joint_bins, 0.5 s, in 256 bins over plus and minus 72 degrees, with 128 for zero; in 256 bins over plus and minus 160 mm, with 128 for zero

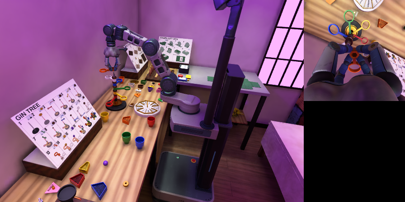R joints 13 -13 23 57 0 100 -72, 634 -35 332, 0 0 -100, 31 95 0, 20, tips 0 -20 156, 19 0 156, 0 19 156, -19 0 157. Torso joints 592. Base. Camera 101 1100 802, 17 -84 -51, -97 -23 4

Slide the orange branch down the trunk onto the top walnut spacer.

130 130 132 121 130 131 121 8 128 128 128 128 128 128 127 128 128 128 128 128 128 128 128 128
